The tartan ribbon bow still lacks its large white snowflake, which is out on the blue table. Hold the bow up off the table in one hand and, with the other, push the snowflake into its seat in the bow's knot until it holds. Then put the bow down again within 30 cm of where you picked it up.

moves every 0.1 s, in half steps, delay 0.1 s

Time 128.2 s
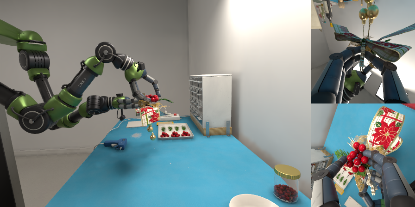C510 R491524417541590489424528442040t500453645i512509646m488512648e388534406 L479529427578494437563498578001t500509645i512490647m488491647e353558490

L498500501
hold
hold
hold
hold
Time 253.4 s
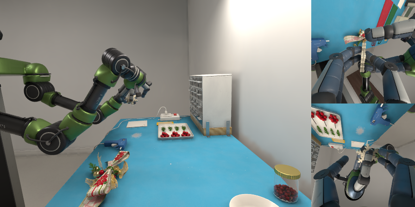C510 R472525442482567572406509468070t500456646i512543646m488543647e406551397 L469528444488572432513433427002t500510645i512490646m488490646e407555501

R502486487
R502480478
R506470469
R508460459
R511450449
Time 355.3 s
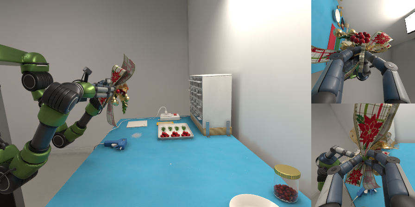C510 R449513430562508578573532439004t500490643i512515647m488507644e371578387 L448515444557497418502400505000t500508643i512491646m488491646e351590502

hold
hold
hold
hold
hold
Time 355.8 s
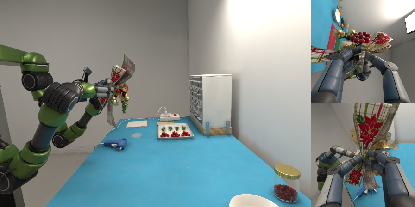C510 R449513430562508578573532439004t500490643i512515647m488507644e371578387 L448515444557497418502400505000t500508643i512491646m488491646e351590502

hold
hold
hold
hold
hold
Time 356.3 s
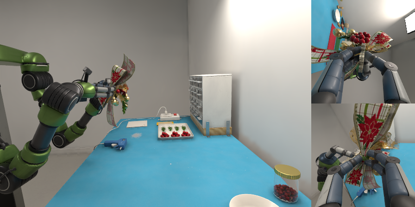C510 R449513430562508578573532439004t500490643i512515647m488507644e371578387 L448515444557497418502400505000t500508643i512491646m488491646e351590502

hold
L497498499
L495498496
L494498494
L492498493
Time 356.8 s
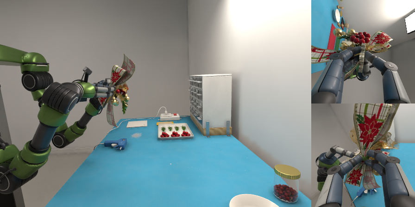C510 R449513430562508578573532439004t500490643i512515647m488507644e371578387 L448515443557497418502400505000t500508643i512491646m488491646e351590502

L492498493
L492496493
L494496494
R496498502
hold
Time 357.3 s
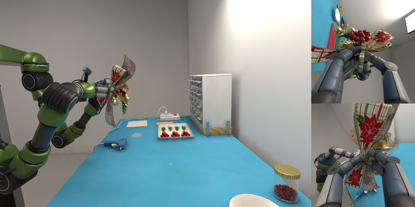C510 R449513430562508578573532439004t500490642i512515647m488507644e371578387 L447515442557497418502400505000t500508643i512491646m488491646e350590502

Rt500518491i500479491m500487494
hold
hold
hold
hold
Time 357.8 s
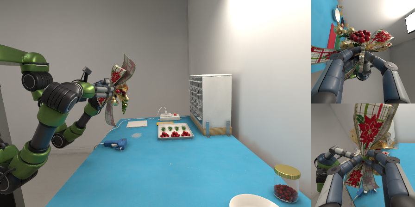C510 R449513429562508578573531439004t500490642i512515647m488507644e371578387 L447515442557497418502400505000t500508643i512491646m488491646e350590502

hold
hold
hold
hold
hold
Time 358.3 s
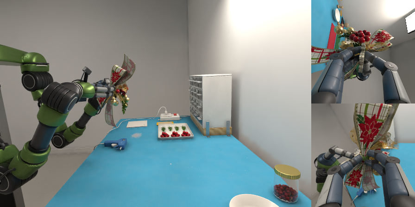C510 R449513429562508578573531439004t500490642i512515647m488507644e371578387 L447515442557497418502400505000t500508643i512491646m488491646e350590502

hold
hold
L497498499
hold
hold
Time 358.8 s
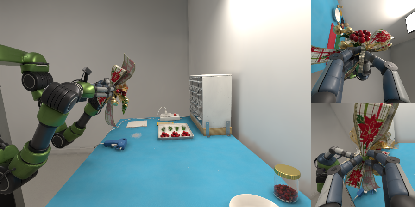C510 R449513429562508578573531439004t500490642i512515647m488507644e371578387 L447515442557497418502400505000t500508643i512491646m488491646e350590502

hold
hold
hold
hold
hold
